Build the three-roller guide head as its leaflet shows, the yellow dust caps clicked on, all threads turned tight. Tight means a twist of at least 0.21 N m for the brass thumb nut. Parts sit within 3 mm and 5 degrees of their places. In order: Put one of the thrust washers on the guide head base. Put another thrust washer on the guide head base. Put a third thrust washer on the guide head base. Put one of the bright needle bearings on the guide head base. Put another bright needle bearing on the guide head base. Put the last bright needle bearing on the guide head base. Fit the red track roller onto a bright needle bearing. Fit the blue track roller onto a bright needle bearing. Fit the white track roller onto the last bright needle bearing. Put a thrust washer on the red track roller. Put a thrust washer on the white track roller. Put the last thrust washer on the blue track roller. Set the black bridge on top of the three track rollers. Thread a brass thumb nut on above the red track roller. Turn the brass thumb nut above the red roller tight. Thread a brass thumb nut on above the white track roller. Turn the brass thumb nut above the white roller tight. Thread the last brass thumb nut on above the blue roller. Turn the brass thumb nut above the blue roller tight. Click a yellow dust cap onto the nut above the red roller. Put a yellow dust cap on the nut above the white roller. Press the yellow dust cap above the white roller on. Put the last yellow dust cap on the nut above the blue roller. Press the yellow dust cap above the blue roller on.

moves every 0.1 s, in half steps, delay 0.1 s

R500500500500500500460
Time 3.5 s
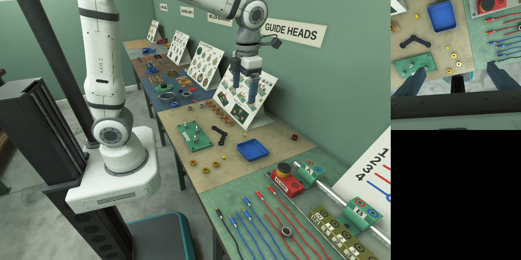C535 R533569403500600500525500403110e445484386

R497506516500498500460
R492516539500494500460
R488528568500490500460
R484538588500488500460
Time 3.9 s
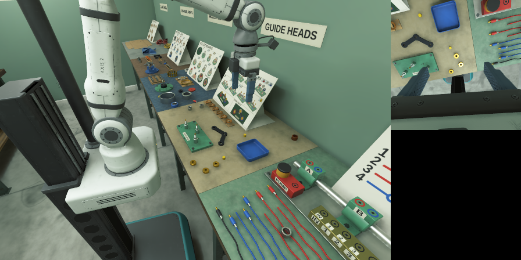C535 R532573411500600500529500404090e446485388

R482542600500486500460
R481544602500486500465
R481544604502486499500
R483544603502486499500
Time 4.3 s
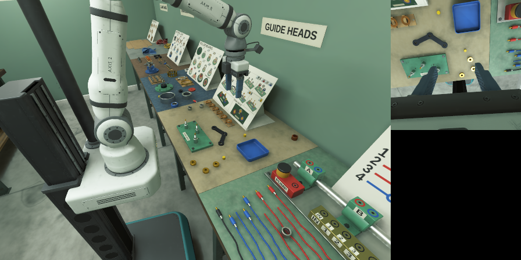C535 R528582432500600500539500408058e451486395

R483542603500486500500
R481544602500486500500
R481544604502486499500
R482544601503486501500
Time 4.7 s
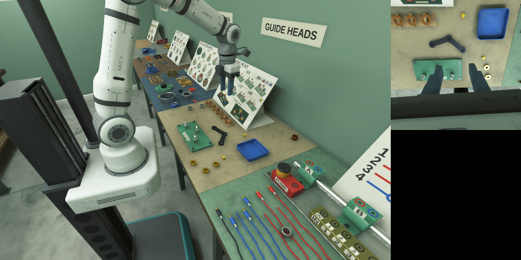C535 R524592455500600500548499412046e457490406

R483544603503486501500
R483544603500486500500
R481542602500486500500
R481542602502486499500
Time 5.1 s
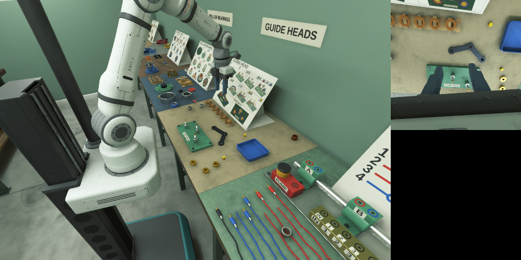C535 R520601477500600499557499418046e462497420

R483544603502486499500
R483544603502484499500
R483544603502484499500
R482542601502486499500
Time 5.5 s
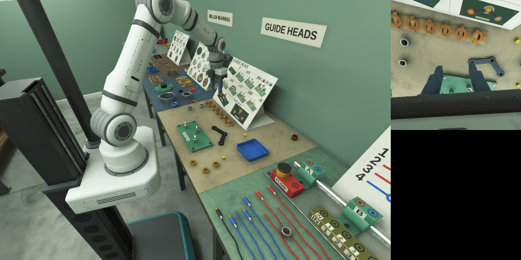C535 R516611499500600500566500425046e465507435

R482544601500486500500
R481544604500486500500
R481544604502486499500
R482544601502486499500
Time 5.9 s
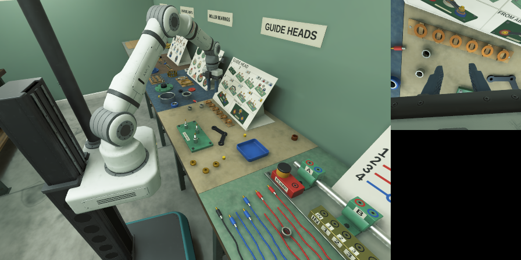C535 R512620521500600499573499432046e467522450

R484548599500486500500
R486554594500486500500
R489564572503488501500
R492572545503488501500
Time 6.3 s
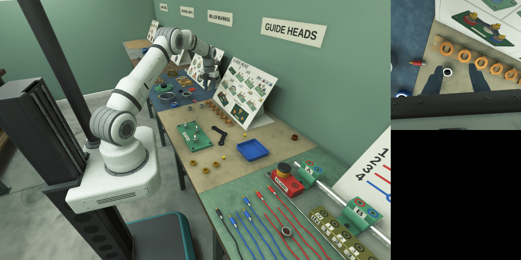C535 R508632541500600499580500440046e467541463

R496568520502492499500
R498558507502496499500
R498538501
hold
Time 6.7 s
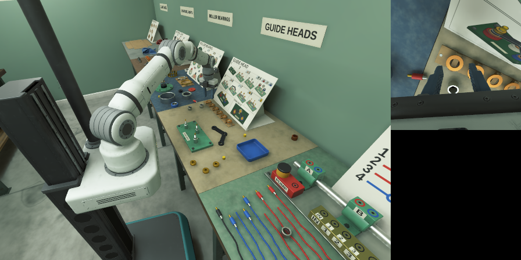C535 R508644543500600500582500443046e468550467

R500502500
hold
hold
R500508500
R498520501
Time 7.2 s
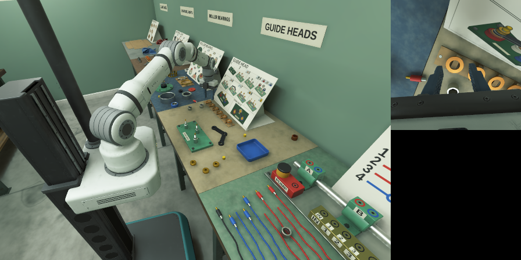C535 R508645543500600500582500443046e468550467

R496526499
R496524499
R498516501
hold
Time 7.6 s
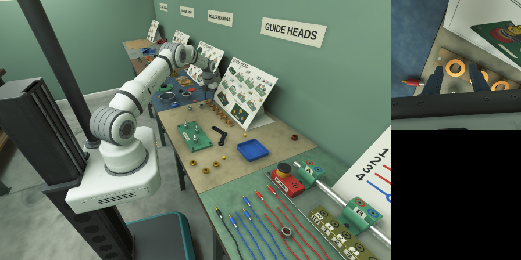C535 R507650543500600500582500443046e468553468

hold
R499500498500500500479
hold
hold
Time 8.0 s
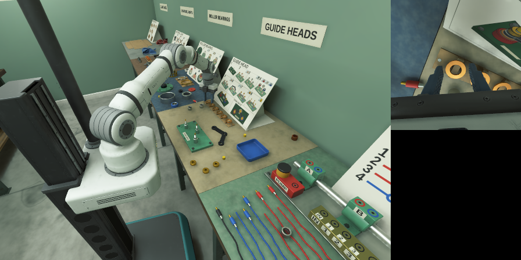C535 R507650543500600500582500443043e468553468

R500498500
hold
hold
R500496500
R500474500
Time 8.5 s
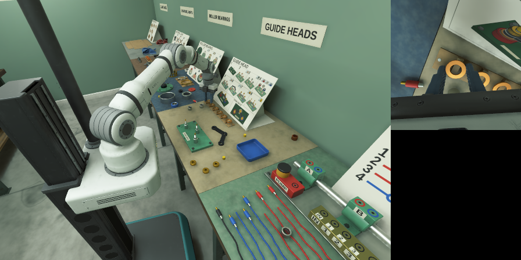C535 R507650543500600500582500443036e468553468

R500448500
R500424500
R496412495
R491412480
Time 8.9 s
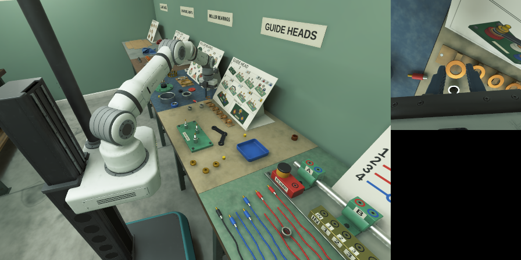C535 R507638543500600500582500443036e467545465

R481424458
R469446430
R460468410
R456484399
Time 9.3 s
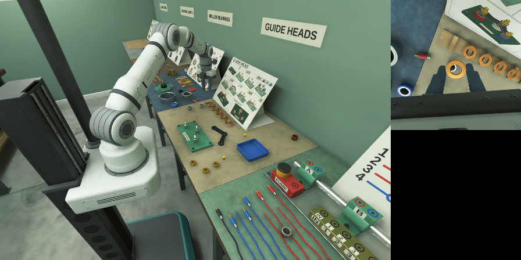C535 R502624532500600501582500443036e462524455

R456494397
R454498398
R454500399
R456500399
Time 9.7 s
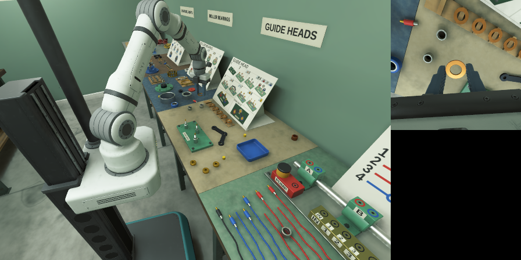C535 R493623511500600501582500443036e456508442

R456500397
R456500397
R456502399498498501500
R459512406
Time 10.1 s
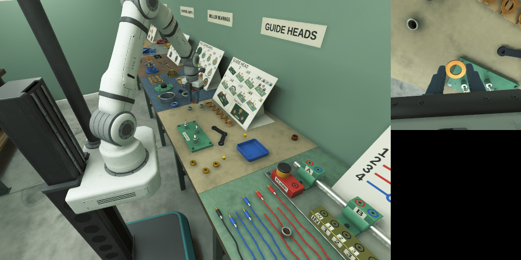C535 R483623489500600501582500443036e451498429

R463526418
R475536445
R489540474
R497528492
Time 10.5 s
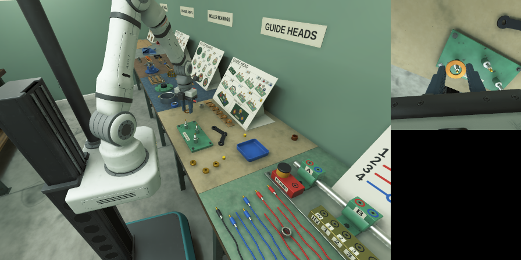C535 R477629474500600500582500443036e450496427

hold
hold
hold
R492508488
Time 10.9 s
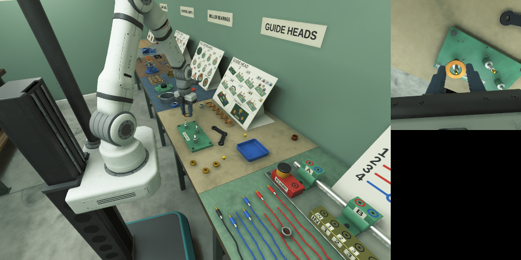C535 R477632474500600500582500443036e450497427

R484520478
R485530480
R492538490
R499540496
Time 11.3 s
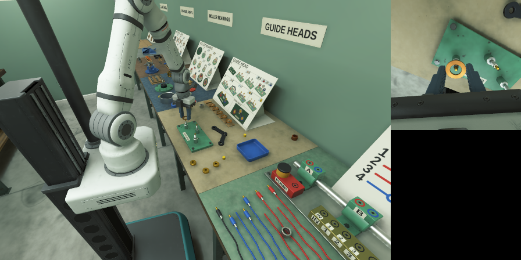C535 R474637470500600500582500443036e451498430

R500532500
R500518500
hold
hold
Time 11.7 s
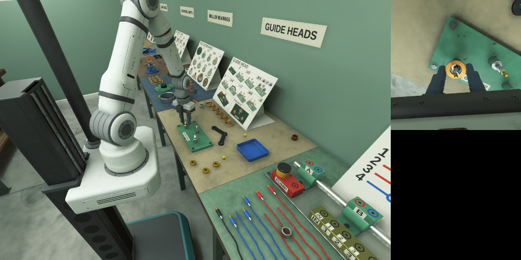C535 R474643470500600500582500443036e453501433

hold
R500504500
R501510502
R501512502
R500508500
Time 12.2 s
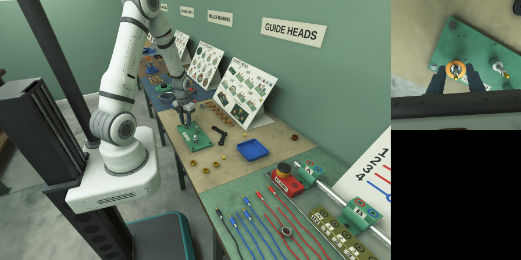C535 R474644470500600500582500443036e454502434

R499504498
R499504496
R499510496
R499516498
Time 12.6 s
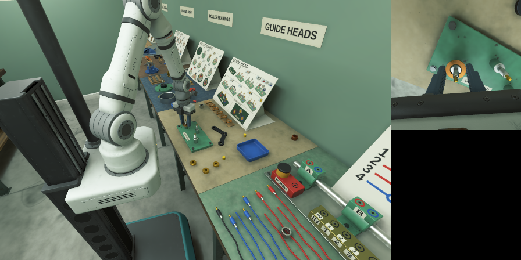C535 R474645470500600500582500443036e455503435

R500524500
R500526500
R500518500
hold
